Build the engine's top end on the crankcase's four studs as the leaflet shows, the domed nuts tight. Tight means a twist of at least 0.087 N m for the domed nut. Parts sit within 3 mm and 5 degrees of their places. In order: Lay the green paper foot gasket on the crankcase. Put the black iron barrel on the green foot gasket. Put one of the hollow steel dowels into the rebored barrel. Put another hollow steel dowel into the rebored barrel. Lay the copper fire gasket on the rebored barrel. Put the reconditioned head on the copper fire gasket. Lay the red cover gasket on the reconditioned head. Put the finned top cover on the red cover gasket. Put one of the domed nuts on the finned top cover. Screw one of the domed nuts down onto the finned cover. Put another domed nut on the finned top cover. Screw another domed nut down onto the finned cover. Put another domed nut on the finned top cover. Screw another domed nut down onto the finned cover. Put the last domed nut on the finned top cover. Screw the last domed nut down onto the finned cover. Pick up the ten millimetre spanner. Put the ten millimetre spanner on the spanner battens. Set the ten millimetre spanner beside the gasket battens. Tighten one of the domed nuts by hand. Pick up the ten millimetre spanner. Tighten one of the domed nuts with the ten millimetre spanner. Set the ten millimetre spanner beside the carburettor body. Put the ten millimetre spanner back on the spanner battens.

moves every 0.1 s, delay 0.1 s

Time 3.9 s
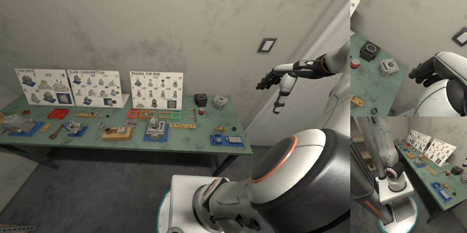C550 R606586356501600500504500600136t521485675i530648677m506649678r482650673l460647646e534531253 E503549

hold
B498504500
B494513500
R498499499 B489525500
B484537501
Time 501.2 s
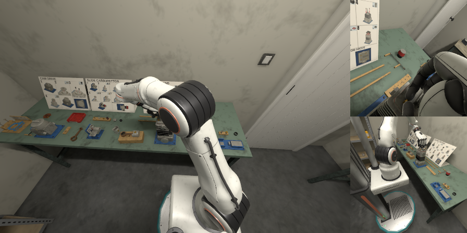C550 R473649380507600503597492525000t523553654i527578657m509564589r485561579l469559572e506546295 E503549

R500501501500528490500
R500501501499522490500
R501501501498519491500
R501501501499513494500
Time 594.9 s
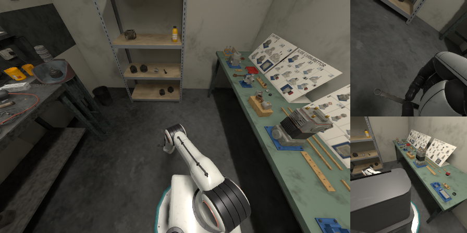C550 R491799401502600506527494596000t524552655i526577657m509563591r485560581l469558574e501639336 E503549

R501479500e500480500
R501480500e500481500
R500481500e500482500
R500481499e500482500
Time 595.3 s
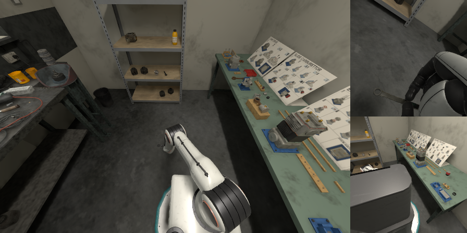C550 R491799401502600506527494596000t524552655i526577657m509563591r485560581l469558574e501639336 E503549

R500480499e500481500
R501481499e500482500
R501482500e500483500
R500483500e501485500
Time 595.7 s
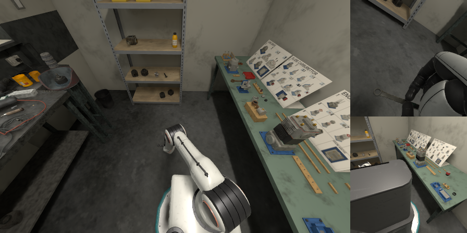C550 R491799401502600506527494596000t524552655i526577657m509563591r485560581l469558574e501639336 E503549

R500480500e500482500
R500479499e500480500
R500479500e500481500
R501480499e500482500
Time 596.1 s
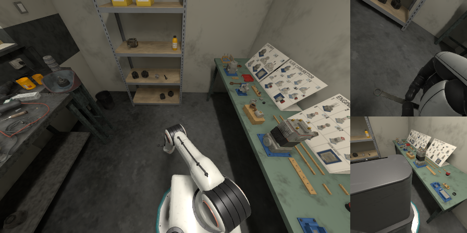C550 R491799401502600506527494596000t524552655i526577657m509563591r485560581l469558574e501639336 E503549

R501480500e501481500
R500480500e500481500
R500481500e500482500
R500481499e500482500
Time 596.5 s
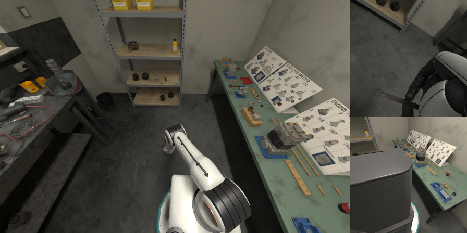C550 R491799401502600506527494596000t524552655i526577657m509563591r485560581l469558574e501639336 E503549

R501481499e500482500
R500482499e500484500
R500485500e501487499
R500489500e501491498
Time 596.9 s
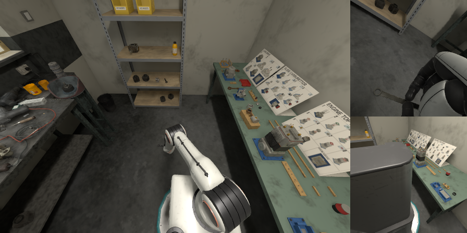C550 R491799401502600506527494596000t524552655i526577657m509563591r485560581l469558574e501639336 E503549

R501493500
R501496499
hold
hold
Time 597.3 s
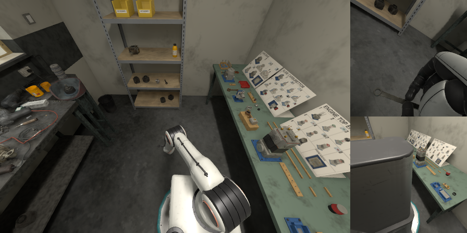C550 R491801401502600506527494596000t524552655i526577657m509563591r485560581l469558574e501641335 E503549

hold
R501486498500503502500
R501472496501506503500
R500458494501509503500
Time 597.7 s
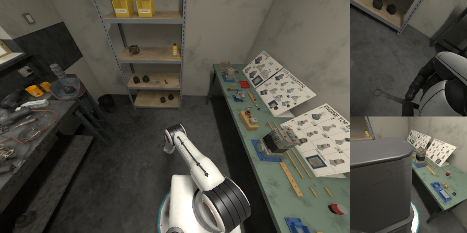C550 R491797400500600506530494595000t524552655i526577657m509563591r485560581l469558574e501639336 E503549

R501451491500511503500
R501444492500512504500
R502442492500513504500
R501442491500513504500
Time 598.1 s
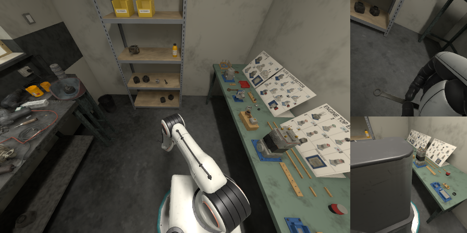C550 R491776397496600509545494589000t524552655i526577657m509563591r485560581l469558574e498618336 E503549

R501442491500513504500
R503443491500512504500
R504443491500512504500
R505443491500513504500
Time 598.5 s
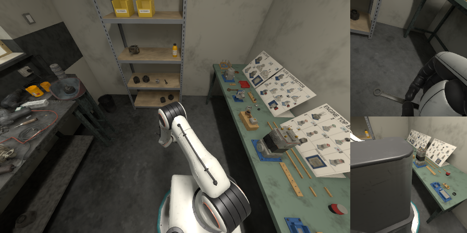C550 R491751394490599512562497579000t524552655i526577657m509563591r485560581l469558574e497594332 E503549

R506443491500513504500
R508443491500513505500
R511443491499512505500
R514444491499512504500
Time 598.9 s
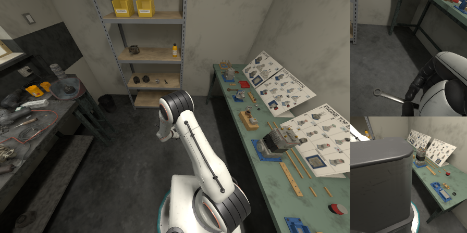C550 R494727390486598516576501565000t524552655i526577657m509563591r485560581l469558574e501572323 E503549

R516444491500513504500
R517445491500513504500
R519447492500512505500
R522447492500512505500
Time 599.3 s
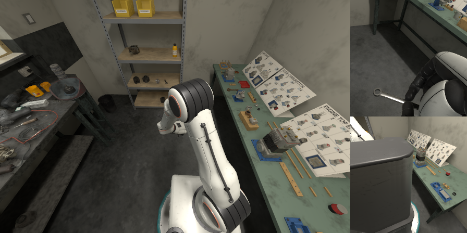C550 R500703387482596520587506550000t524553655i526577657m509563591r485560581l469558574e511554311 E503549

R524447492500512504500
R525447492500512504500
R526448492500513504500
R526448492500513504500
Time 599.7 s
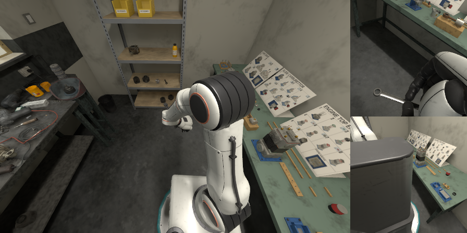C550 R510681384480595524594511534000t524553655i526577657m509563591r485560581l469558574e523540295 E503549

R526448492500512504500
R526448492501512504500
R526448492501512504500
R526449492500512504500
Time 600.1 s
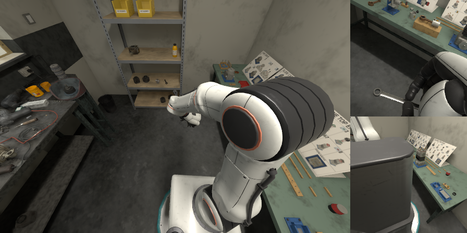C550 R521658381478593530597517516000t525553655i526577657m509563591r485560581l469558574e533533278 E503549

R526449493500512504500
R525451493500512504500
R523454493500512504500
R519462495500509503500
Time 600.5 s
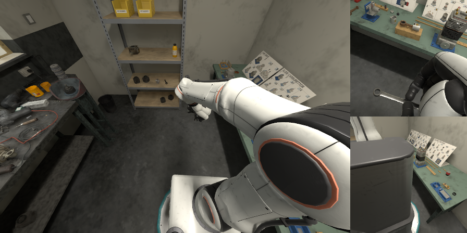C550 R532637378478591534597524499000t525553655i526577657m509563591r485560581l469558574e540530263 E503549

R513473496500506502500
R507486498
R503495499500502500500
hold
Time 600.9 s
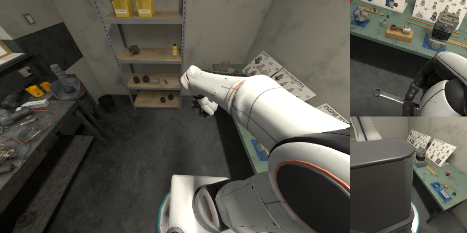C550 R536627377478590536596527491000t525553655i526577657m509563591r485560581l469558574e542530256 E503549

hold
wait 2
R501500500
hold
hold
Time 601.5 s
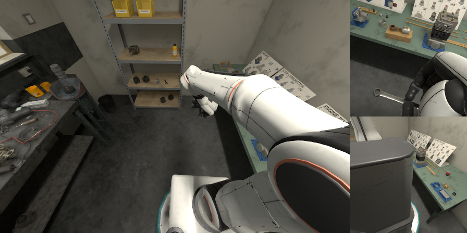C550 R536628377478591536596527491000t525553655i526577657m509563591r485560581l469558574e542530257 E503549

R501499499
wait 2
B500500499
B501501494
B502502487
B503503480
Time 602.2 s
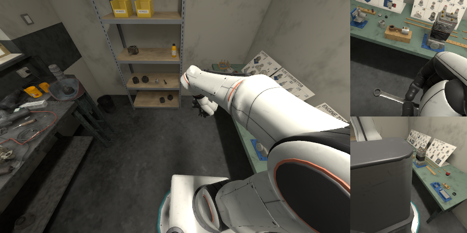C550 R536627377478591537596527491000t525553655i526577657m509563591r485560581l469558574e542530257 E503549

B503504473
B504505466
B505505461
B506506454
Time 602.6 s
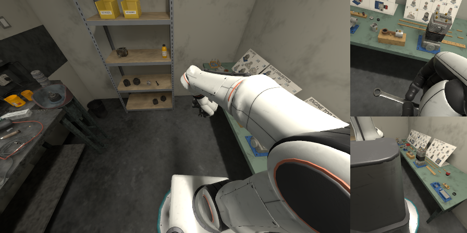C550 R536627377478591537596527491000t525553655i526577657m509563591r485560581l469558574e542530257 E503549

Rt501504498i501496497 B507507448
B508508443
B509508437
B509509433
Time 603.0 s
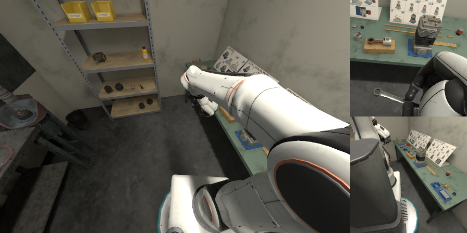C550 R536627377478591537596527491000t525553655i526577657m509563591r485560581l469558574e542530256 E503549

B509509430
B510510425
B511510422
B511511420
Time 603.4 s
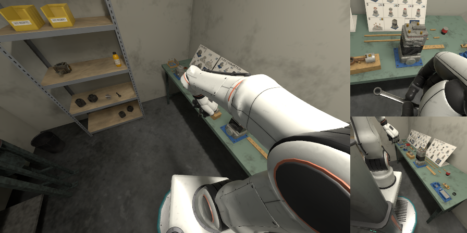C550 R536627377478591536596527491000t525553655i526577657m509563591r485560581l469558574e542530256 E503549

B511511417
B511511415
B512511416
B512511416
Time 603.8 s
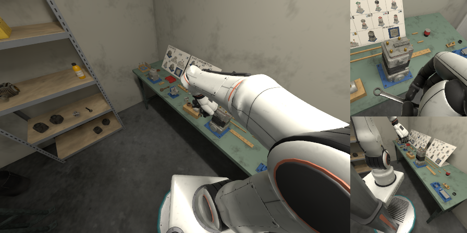C550 R536627377478591536596527491000t525553655i526577657m509563591r485560581l469558574e542530256 E503549

B512511415
B511511417
B511511418
B511510420
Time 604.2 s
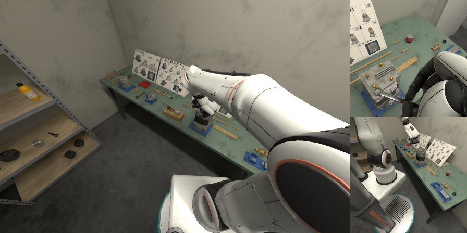C550 R536627377478591536596527491000t525553655i526577657m509563591r485560581l469558574e542530256 E503549

B510510423
B510510426
B510510430
B509509435
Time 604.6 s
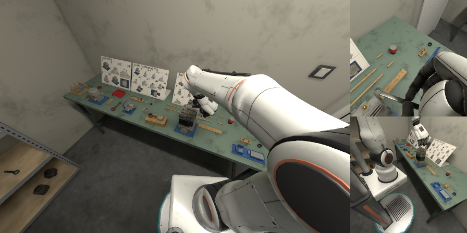C550 R536627377478590536596527491000t525553655i526577657m509563591r485560581l469558574e542530256 E503549

B508508439
B507507444
B507506450
B506506455
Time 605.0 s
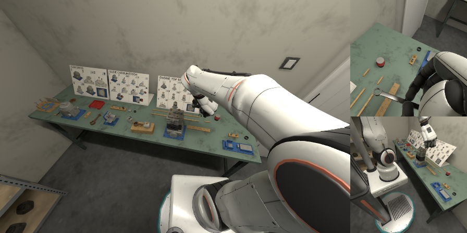C550 R536627377478591536596527491000t525553655i526577657m509563591r485560581l469558574e542530256 E503549

B505505462
B504505468
B503504475
B502502481
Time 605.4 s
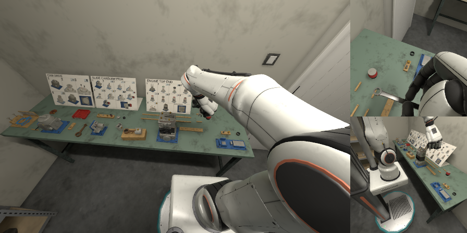C550 R536627377478591536596527491000t525553655i526577657m509563591r485560581l469558574e542530256 E503549

B501501488
hold
hold
hold
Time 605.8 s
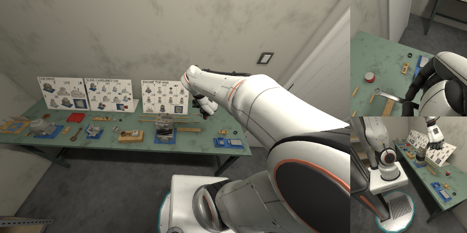C550 R536627377478591536596527491000t525553655i526577657m509563591r485560581l469558574e542530257 E503549

hold
R502509506500501499500
R503519514499502497500
R504530522499502496500
R505537527499503495500
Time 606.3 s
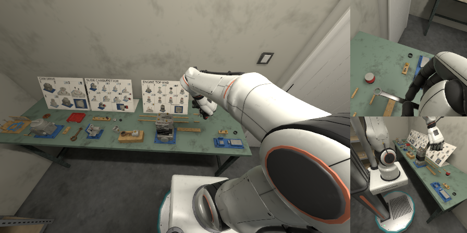C550 R537631380480591536596525489000t525553655i526577657m509563591r485560581l469558574e540530262 E503549

R506542530499503495500
R506543531499503494500
R506543530499504494500
R505543531499504494500
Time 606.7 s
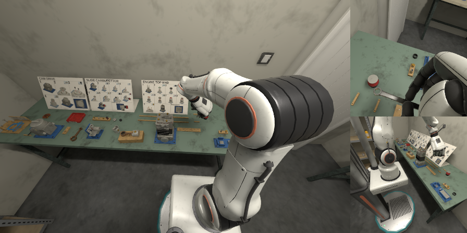C550 R539649392489593534597517485000t525553655i526577657m509563591r485560581l469558574e535534284 E503549

R506543531500503494500
R506543531500503494500
R506543531499503494500
R506543531499503495500
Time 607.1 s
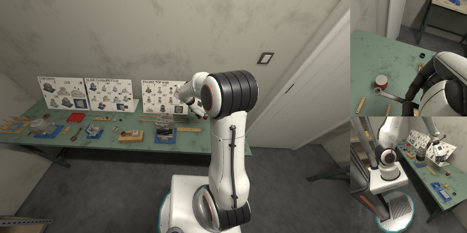C550 R542669406499595532597508479000t525553655i526577657m509563591r485560581l469558574e529546307 E503549

R506542530499503495500
R506540528500503495500
R504535520500502496500
R502529510
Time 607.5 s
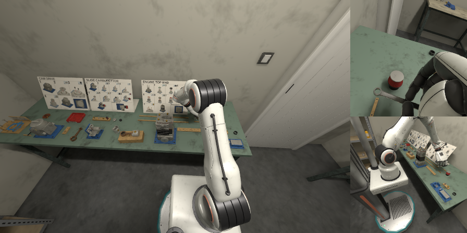C550 R545687419508595529597499474000t525553655i526577657m509563591r485560581l469558574e525563326 E503549

R501524503
R501519500
R500511499501500500500
hold
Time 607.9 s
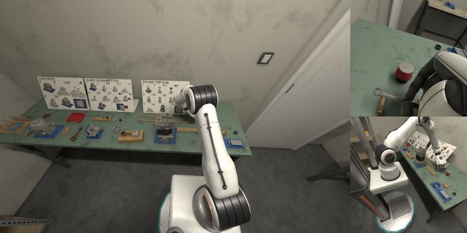C550 R545699422510595528596498473000t525553655i526577657m509563591r485560581l469558574e524572332 E503549

hold
R501498499
hold
hold
hold
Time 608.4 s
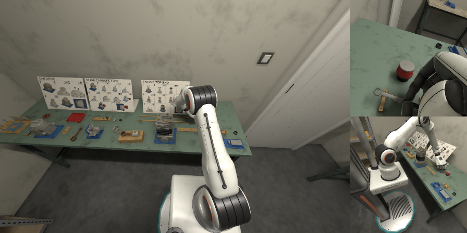C550 R545700422510595529596498473000t525553655i526577657m509563591r485560581l469558574e524573333 E503549

R502498499
hold
R501499499
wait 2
R500505499499501499500
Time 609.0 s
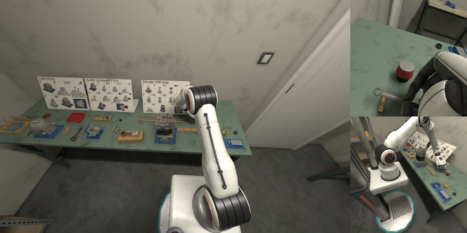C550 R546700422510595529596498473000t525553655i526577657m509563591r485560581l469558574e524573333 E503549

R500510500498501499500
R500513500498501499500
R500510500499501499500
R500507499
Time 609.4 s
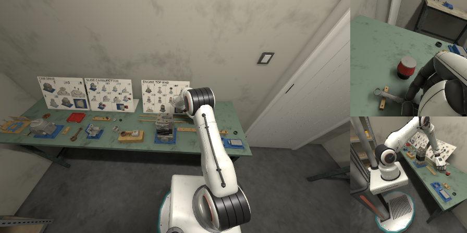C550 R545704422512596526596495472000t525553655i526577657m509563591r485560581l469558574e523577335 E503549

R501504499
R501502499
hold
hold
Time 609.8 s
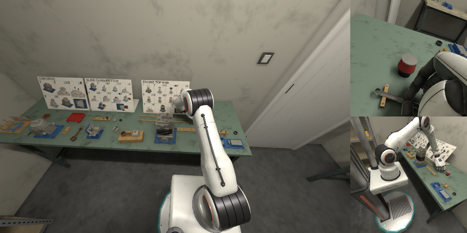C550 R545706422513596526596495472000t525553654i526577656m509563591r485560581l469558574e523579336 E503549

Rt500502499i500498499
Rt500499500i500499500
R501500499i500501500
Rt500498500i500502500
Rt500497500i500503500
Rt500497500i499504500
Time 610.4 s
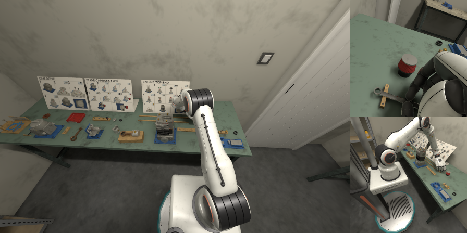C550 R545706422513596526596495472000t525551654i526578656m509563591r485560581l469558574e523579336 E503549

Rt500492500i499510500m500499505r500499502l501498503
Rt500491500i499511500m500500509l500498505
Rt500494500i499509500r501495506
Rm499500508r500498508
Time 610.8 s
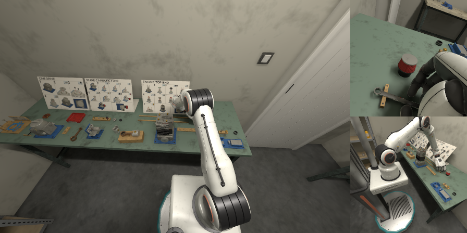C550 R545706422513596526596495472011t525543654i525589656m509562598r486559584l469556577e523579336 E503549

Rm499499506l501500502
Rm500500503r500501505l501500502
Rm500500502r500500503l501500502
Rr500500503l500500502
Rm500500502l500500502
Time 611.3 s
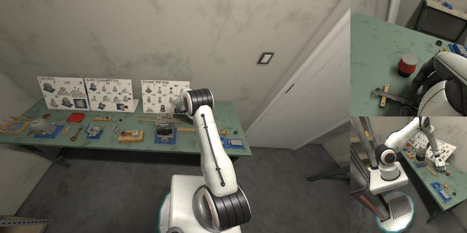C550 R545706422513596526596495472014t525542654i525592656m509562604r486557592l469556581e523579336 E503549

Rl500500502
Rl501500502
R500492499
R500483499500499500500l501499501
R500473496499492498500
